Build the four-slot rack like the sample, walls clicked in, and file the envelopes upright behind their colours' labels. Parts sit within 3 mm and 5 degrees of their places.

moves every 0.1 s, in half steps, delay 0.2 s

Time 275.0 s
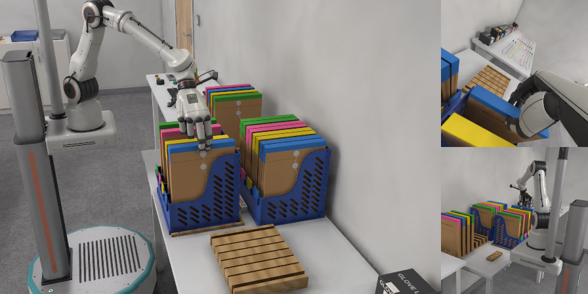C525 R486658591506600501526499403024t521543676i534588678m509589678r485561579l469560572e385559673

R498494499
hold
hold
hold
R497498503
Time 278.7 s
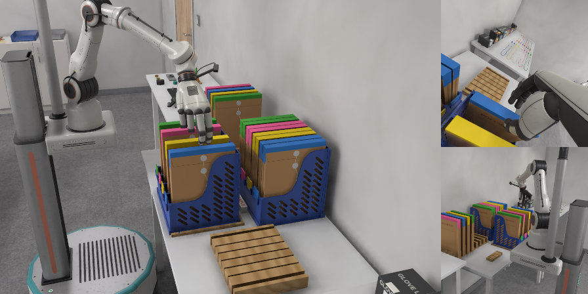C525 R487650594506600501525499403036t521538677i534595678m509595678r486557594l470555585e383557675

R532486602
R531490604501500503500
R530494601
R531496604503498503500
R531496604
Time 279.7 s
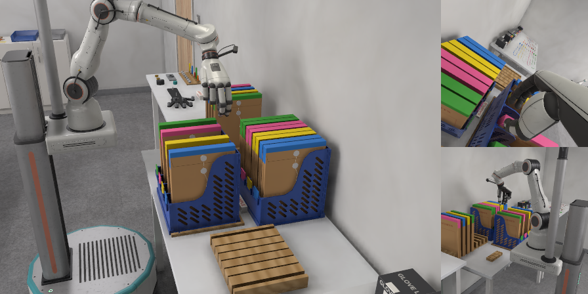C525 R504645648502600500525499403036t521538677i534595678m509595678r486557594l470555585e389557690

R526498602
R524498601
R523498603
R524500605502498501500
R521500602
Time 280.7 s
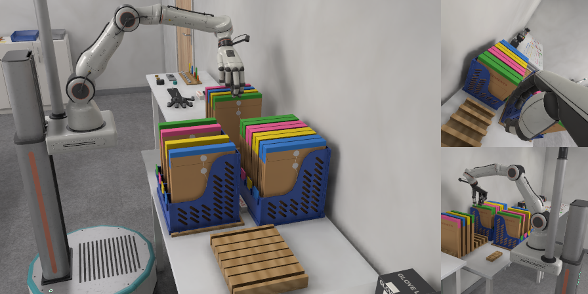C525 R518645706501600500526500403036t521538677i534595678m509595678r486557594l470555585e405568709

R515512596503498499500
R514516587
R511516562
R508514535
R503506514
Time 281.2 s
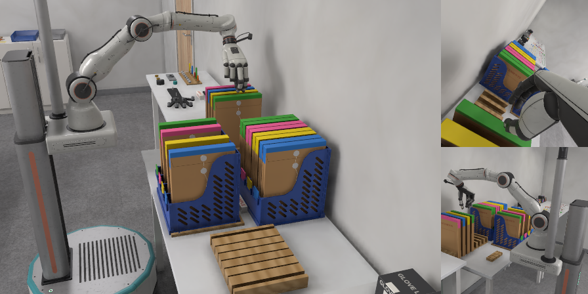C525 R523648733501600499527499404036t521538677i534595678m509595678r486557594l470555585e414582722

R499500502
hold
hold
hold
hold
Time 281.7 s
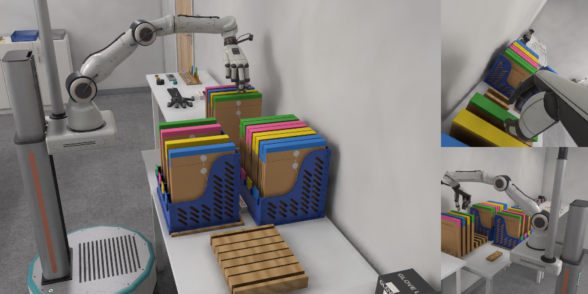C525 R524650739501600500527500404036t521538677i534595678m509595678r486557594l470555585e416585725

R500498496
R500498494
hold
hold
hold
R492508499498498499500
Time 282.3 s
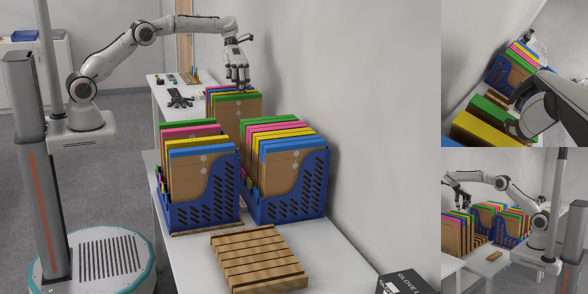C525 R525650738501600500527500404036t521538677i534595678m509595678r486557594l470555585e416585724

R489516500
R491520501
R496520499
R496524499
R498524499
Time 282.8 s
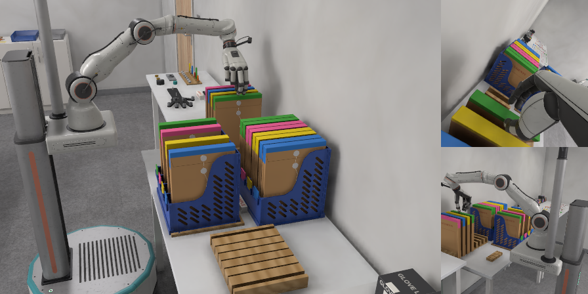C525 R524654738501600499528499404036t521538677i534595678m509595678r486557594l470555585e415584724

R498522499
R499518497
R497510497
hold
hold
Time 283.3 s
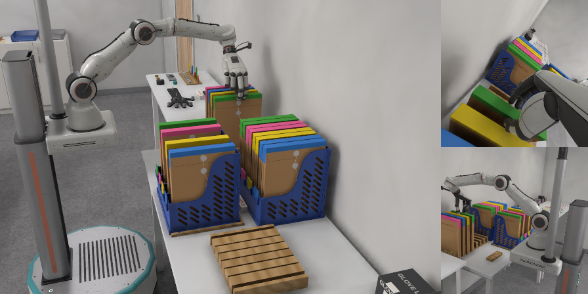C525 R524661738501600499528499404035t521538677i534595678m509595678r486557594l470555585e415585725

Rt500503500i500497500m500497500
Rt500505500i500495500m500494500
Ri500495500
Rt500504500i500494500m500494500
Rt500499500i500494500m500500499
Rt500505499i499498499m500497499
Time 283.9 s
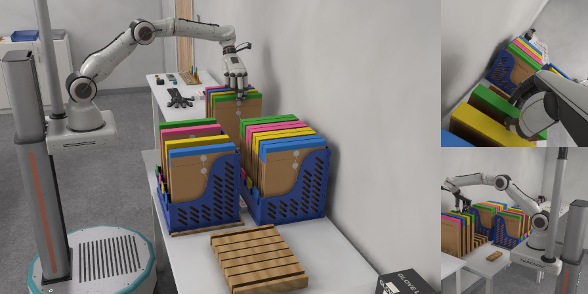C525 R523661738501600499528499404028t521541677i534591678m509590678r486557594l470555585e415584725

Rt501514496i499496498m500495497r500501497l500501497
Rt502522494i498493497m500491497r500500496l501500496
Rt502522494i499491497m499490496r500500496l501501496
Ri499490497m499489496r500500496l501501496
Rr500500496l501501496
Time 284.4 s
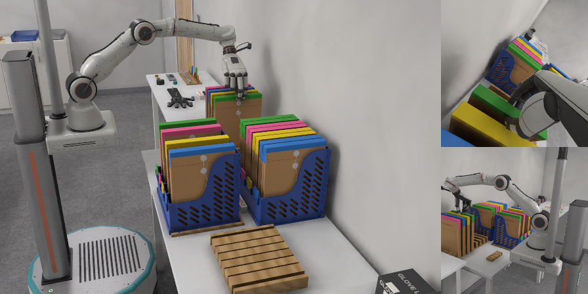C525 R523661738501600499528499404025t521543676i534589678m509589678r486558591l470556582e415585725

Rr500501496
Rr500501496l500501497
hold
R498488499r500501496l500501497
R498474499
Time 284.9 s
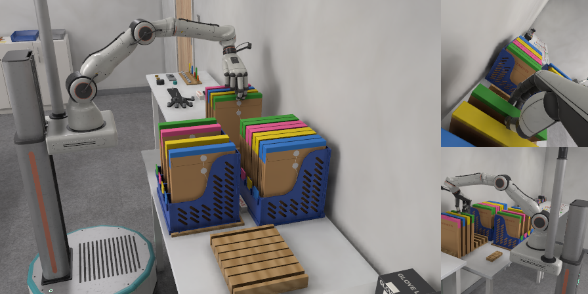C525 R524661738501600499528499404024t521543676i534589678m509589678r486558585l470557577e415585725

R499450497r499501497l500501497
R498430495
R492412488501502498500r499502498l500501499
R487406478
R479404464
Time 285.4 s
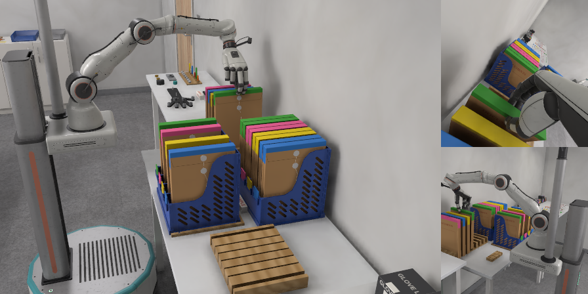C525 R524652738501600499528499404024t521543677i534589678m509589678r486559580l469559573e415583724

R474408451
R465416440500502500500
R461428434
R458434431
R458436431497502501500
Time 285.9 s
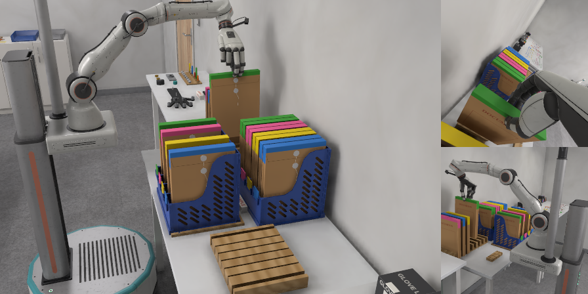C525 R518628728502600500527499404024t521543677i534589678m509589678r485560579l469559572e407573718

R458432431
R458430435500502500500
R457426432500502500500
R455426432
R454428429
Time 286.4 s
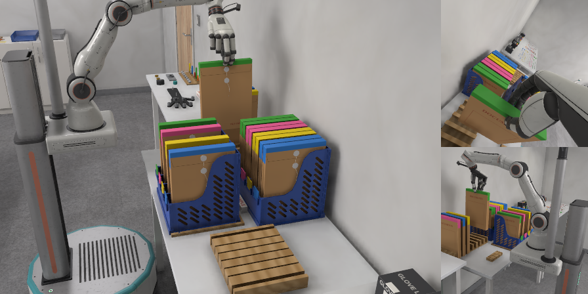C525 R507611710503600500525499403024t521543677i534589678m509589678r485560579l469559572e394561708

R452434428
R450440428
R450444430498500499500
R453444433
R453442433
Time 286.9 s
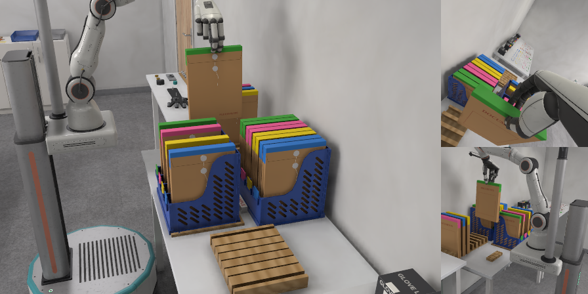C525 R494593691503600500525499403024t521543677i534589678m509589678r485560579l469559572e381554701

R450438428500500500500
R448436423
R448440418498498499500
R448450416
R451466415498498499500
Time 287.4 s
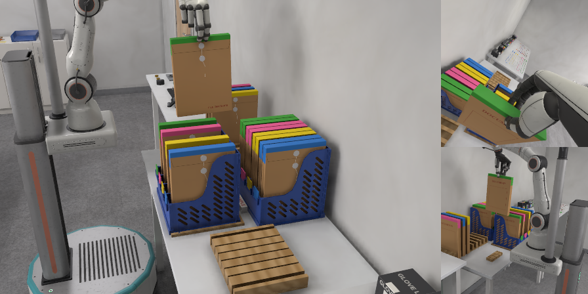C525 R481578671504600500525499403024t521543677i534589678m509589678r485560579l469559572e369551695

R458482420
R467500436
R474512451498500499500
R484518470
R491520484
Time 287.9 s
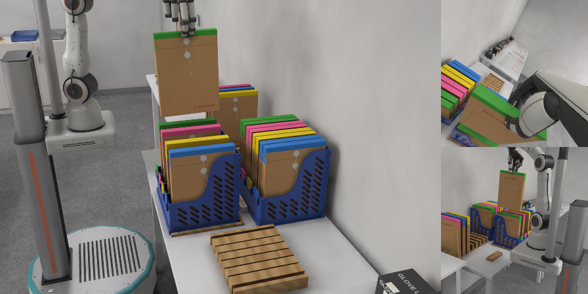C525 R469571649504600500527499404024t521543677i534589678m509589678r485560579l469559572e359549693

R497518492
R498512499498500499500
hold
R497496501
R498496499
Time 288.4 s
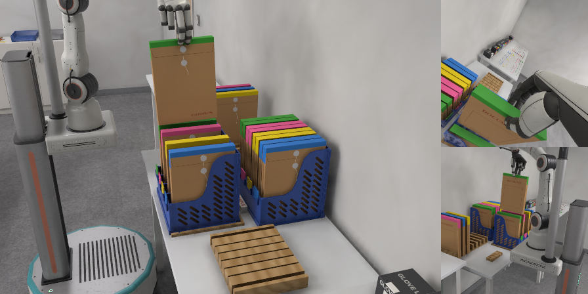C525 R467577644504600500527499404024t521543677i534589678m509589678r485560579l469559572e355549694

hold
hold
hold
R497496501
R499496504
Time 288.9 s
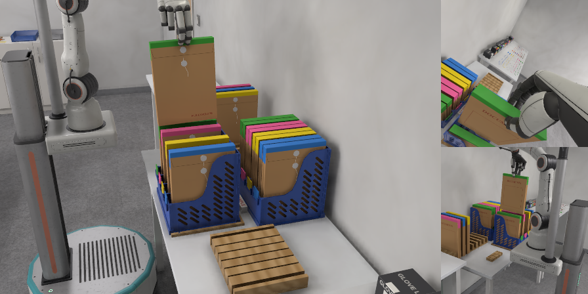C525 R467577644504600499527498404024t521543677i534589678m509589678r485560579l469559572e354549694

hold
hold
hold
R496504499
R496512499
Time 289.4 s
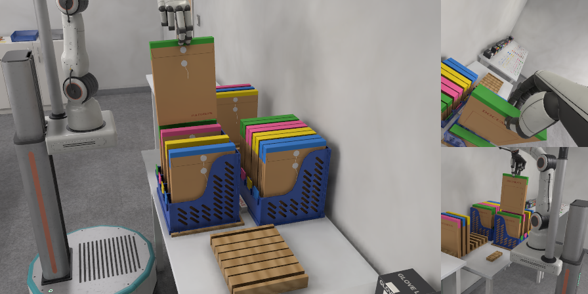C525 R467577645504600499527498404024t521543677i534589678m509589678r485560579l469559572e354549694

R496516499
R498516499502498501500
R497516501
R497516503
R496516505
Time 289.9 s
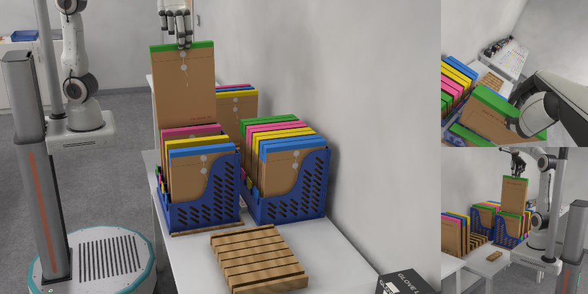C525 R467581644504600500528499404024t521543677i534589678m509589678r485560579l469559572e353549694

R497516503
R499516502
R499518502
R499518502
R497514501
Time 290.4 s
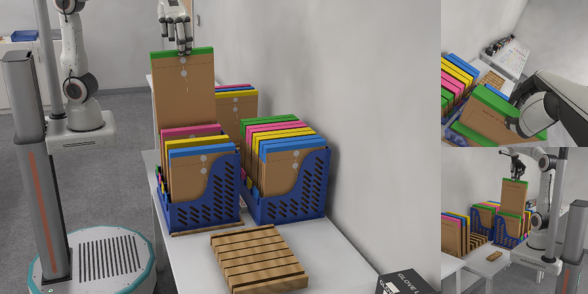C525 R467587645504600500528499404024t521543677i534589678m509589678r485560579l469559572e351549694

R498506499
hold
hold
hold
R500506500
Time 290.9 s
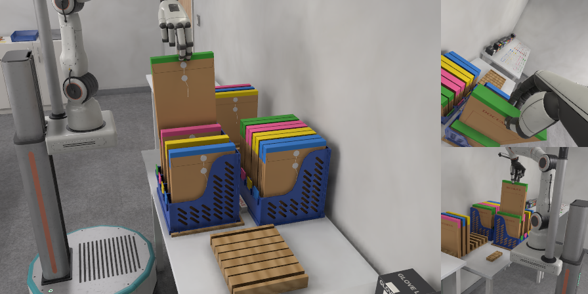C525 R467591645504600500528499404024t521543677i534589678m509589678r485560579l469559572e350549694

R500520500
R502540501
R503554503
R505570504m500488495r500501500
R507580503
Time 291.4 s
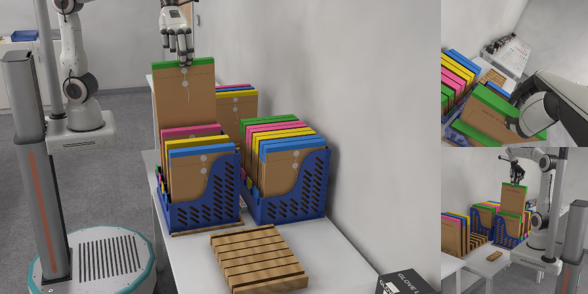C525 R468598645504600500528499404024t521543677i534589678m509589678r485560579l469559572e350549695

R507578503
R506570502
R503560503
R501550503
R500544500498500499500
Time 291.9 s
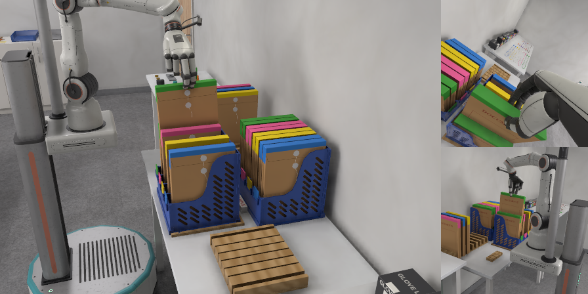C525 R470620646504600500528499404024t522543677i534589678m510588678r486561580l469559572e351549694

R498546499
R496556500
R493566497
R493570497
R494568498
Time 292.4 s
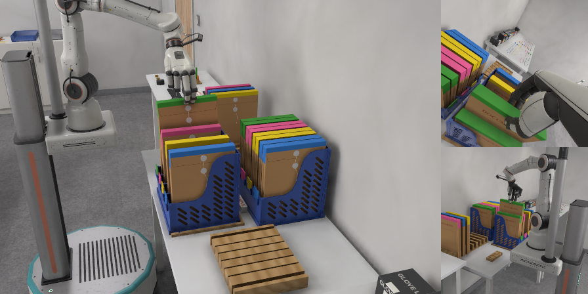C525 R470636646504600499528498404024t522543677i534589678m510588678r486561580l469559572e353549694

R496560499
R496546499
R496528499
R496516500
hold
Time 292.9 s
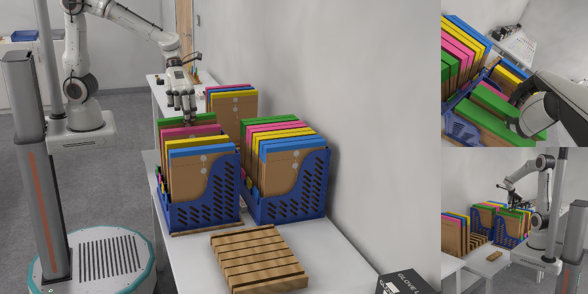C525 R469653646504600500528499404024t522543677i534589678m510588678r486561580l469559572e358549693

hold
hold
R498498499t501511498i499496499m499494498
Rt500499500i500499500m500499500
Ri500501500m500501500
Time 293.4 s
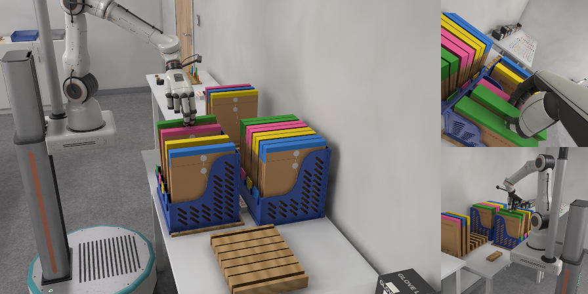C525 R469655646504600499528498404024t522543677i534589678m510588678r486561580l469559572e359549693

Rt500499500i500502500m500502500
R497500501t500495500i500506500m500507500r500498503l500499502
Rt500496500r500499505l501497507
Rr500496507l501498505
Rr500498508l502497505
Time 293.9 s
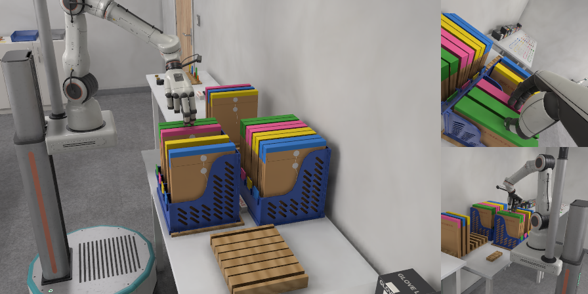C525 R469655645504600499528498404032t522539677i534593678m509593678r486560581l469558574e359549693

Rr500499507l501498504
Rr500501505l501498504
Rr500500503
Rr500500502l500500502
Rl500501502
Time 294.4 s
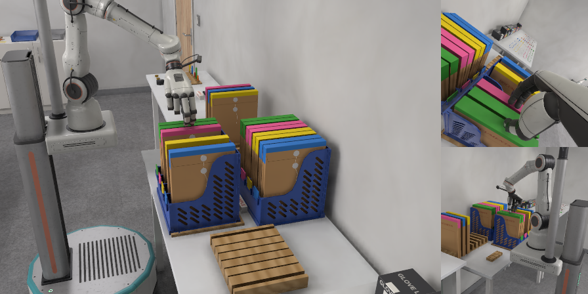C525 R469655646504600499528498404035t521538677i534594678m509595678r486557592l470554583e359549693

hold
hold
hold
hold
hold
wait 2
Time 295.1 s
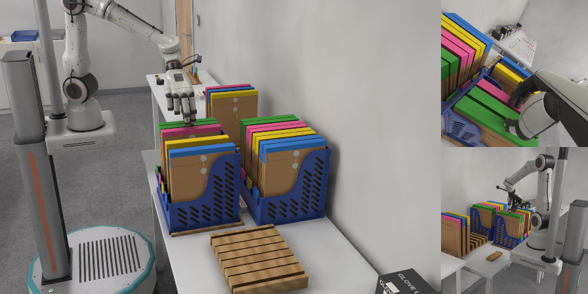C525 R469655646504600499528498404035t521538677i534594678m509595678r486557594l470555584e359549693

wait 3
R498484499
R499470502
R506464513
R515466529
R529472552501502503500
R539480571
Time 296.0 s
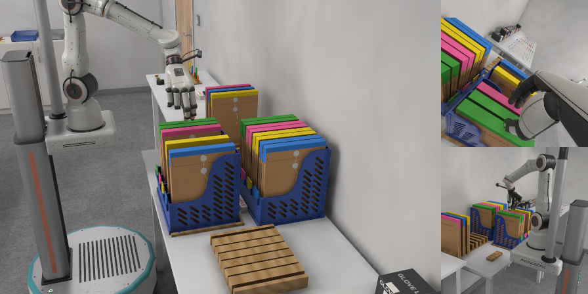C525 R470649647504600499528498404035t521538677i534594678m509595678r486557594l470555584e357549693

R547486584500500504500
R549490591
R549492591501500503500
R547494591
R547498591
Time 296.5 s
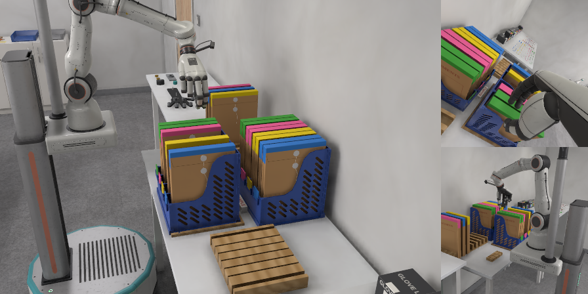C525 R481645668502600499527498404036t522538677i534594678m509595678r486557594l470555584e366550695

R546498592502500501500
R547498591
R546498592504500501500
R542500591
R543500589
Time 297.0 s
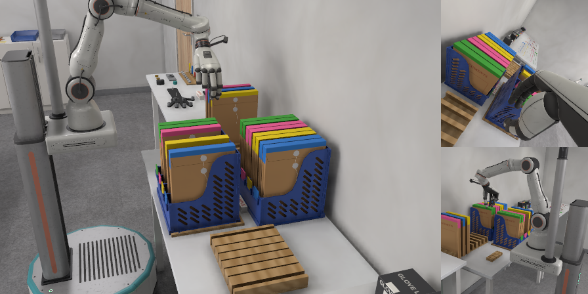C525 R495644694500600498526498404036t522538677i534594678m509595678r486557594l470555584e381554701

R542502591
R542502593
R541504590
R539504588
R539506590
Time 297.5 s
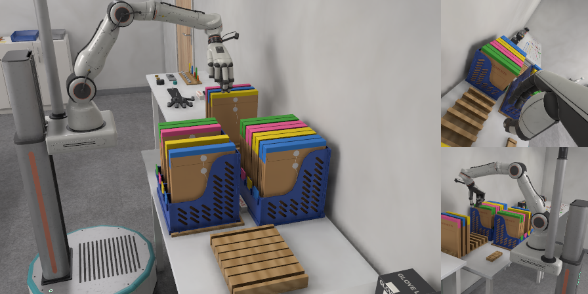C525 R507644720500600499526499403036t522538677i534594678m509595678r486557594l470555584e397563712

R539510590
R536516586
R532518574501498496500
R523516552
R514512531
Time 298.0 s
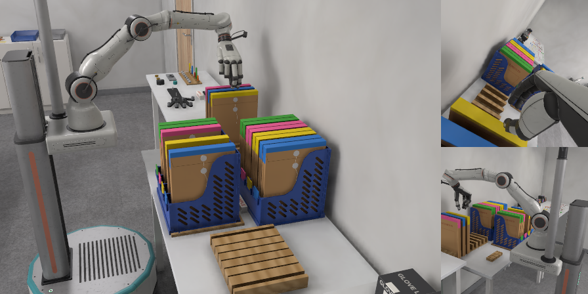C525 R518648744500600499526499404036t522538677i534594678m509595678r486557594l470555584e411580726

R507506511
hold
R499498497
hold
hold
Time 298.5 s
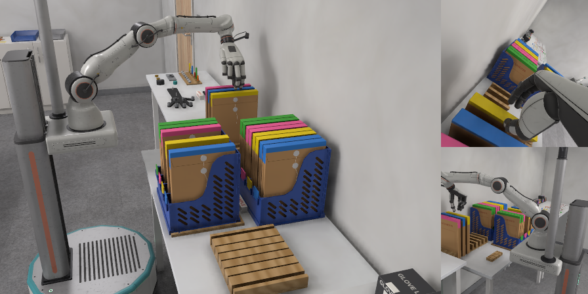C525 R521650751501600499527499404036t522538677i534594678m509595678r486557594l470555584e416589731

hold
R500496496
R500496494
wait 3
R494508500
R491516501
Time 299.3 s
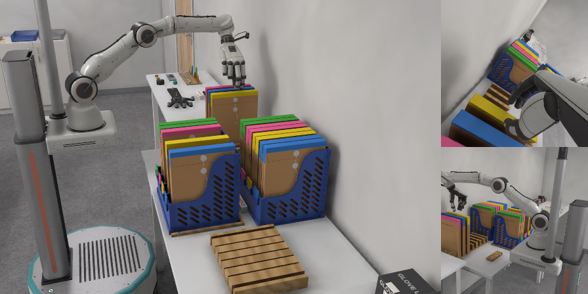C525 R521650751501600500527499404036t522538677i534594678m509595678r486557594l470555584e416588730

R494520500
R494522498
R497524497
R499524497
R499522497
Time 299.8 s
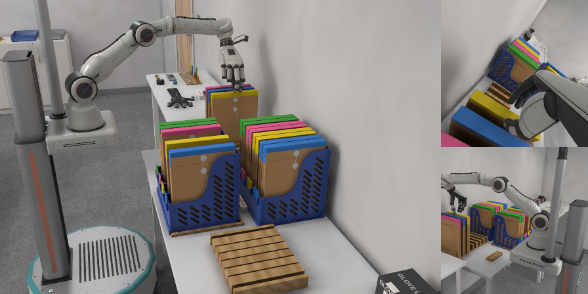C525 R520655751501600500527499404036t522538677i534594678m509595678r486557594l470555584e415587730

R496520499
R498510499
hold
hold
R497498497t500503500i500497500m499497500
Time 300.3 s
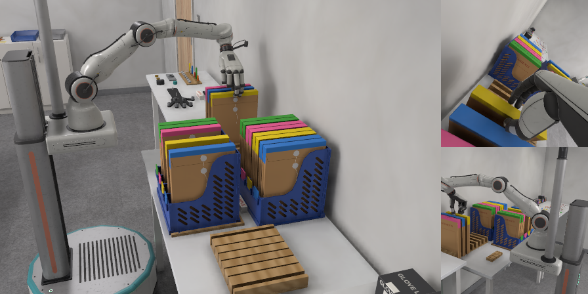C525 R520661751501600500527499404035t522538677i534594678m509595678r486557594l470555584e415588730

Rt500505500i500495500m499494500
Rt500505500
Rt500505500i500495500m500495500
Rt500501500i499499500m500499500
Rt500508498i499497499m500496498r500500498l501501499
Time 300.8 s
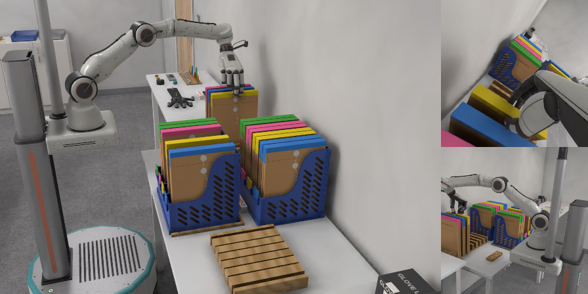C525 R520661751501600500527499404027t522541677i534590678m509590679r486557594l470555584e415588730

Rt501517495i499493498m500493497r500500496l501501496
Rt501521494i499491497m500490496r500500496
Rr500500496l501501496
Rt501520494i498489497m499489496r500500496l501501496
Rr500500496
Rr500501496l500501497
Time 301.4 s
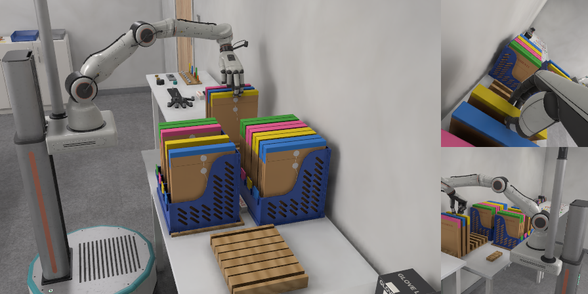C525 R520661751501600500527499404024t522543677i534589678m509589678r486557588l470557580e415588730

Rr500501496l500501497
R497496497
R498488499r499501496l500501497
R498474499
R499448497
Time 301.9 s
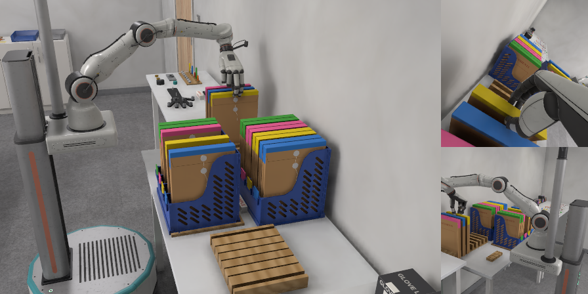C525 R520661751501600500527499404024t522543677i534589678m508589678r486558583l470558575e415588730

R498426493r500502499l500501499
R493408485
R490404475
R488404459
R482414446
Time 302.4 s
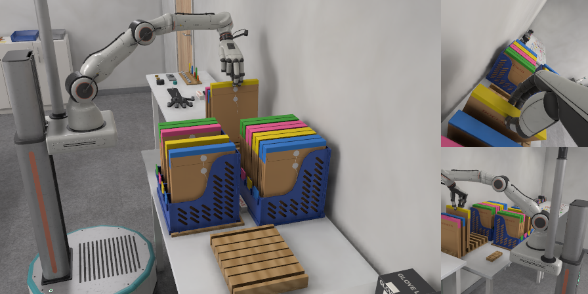C525 R519644749502600500527499404024t521543677i533589678m508589678r486560580l469560572e414586730

R478422434500502500500
R476430429
R475438424500502500500
R475438426
R473432425499502502500
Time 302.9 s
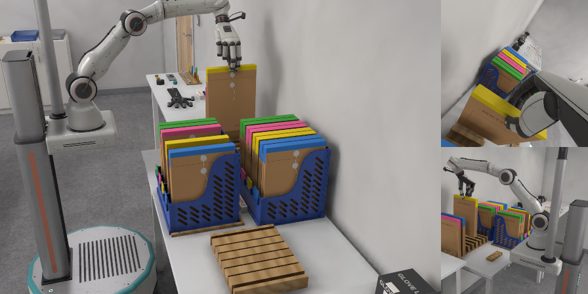C525 R514623734502600500526500403024t521543677i533589678m508589678r486560580l469560572e407574721

R472428427
R470428427498502499500
R469428424
R467432423
R467440423
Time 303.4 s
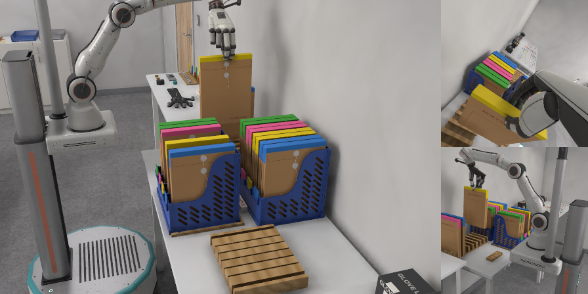C525 R507606714502600500525500403024t521543677i533589678m508589678r486560580l469560572e398564711

R467444423
R466444425
R464440426500500500500
R465436424
R462436419
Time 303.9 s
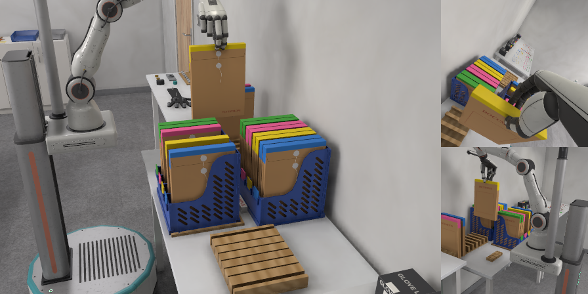C525 R499590693502600500525500403024t521543677i533589678m508589678r486560580l469560572e388557703

R464442420498500499500
R465450418
R466460414
R469472413
R470476410499498497500
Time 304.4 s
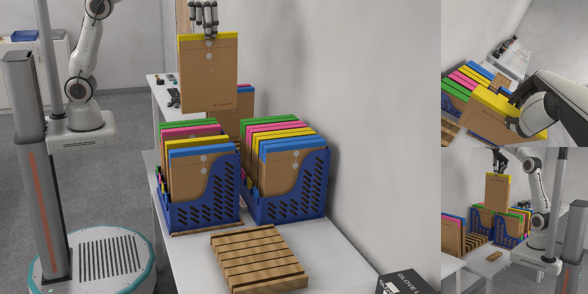C525 R489576671502600501525500403024t521543677i533589678m508589678r486560580l469560572e380554696

R471476408
R470474405
R470474403496500499500
R471476401
R472486404
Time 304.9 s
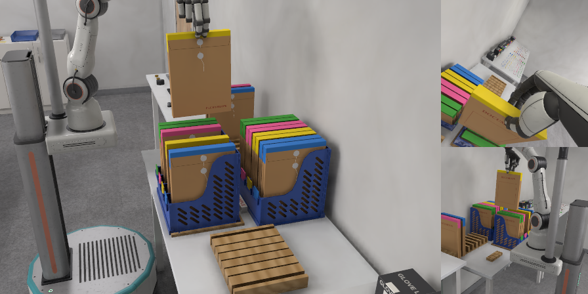C525 R482570645503600501526500403024t521543677i533589678m508589678r486560580l469560572e375552691

R475498409498500499500
R478512428
R484520447
R489524466
R494524483
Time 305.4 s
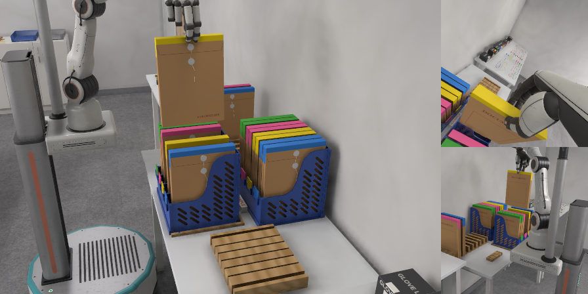C525 R475571621503600501527500404024t521543677i533589678m508589678r486560580l469560572e373552686

R498520495498500499500
R498512499
R497502501
hold
hold
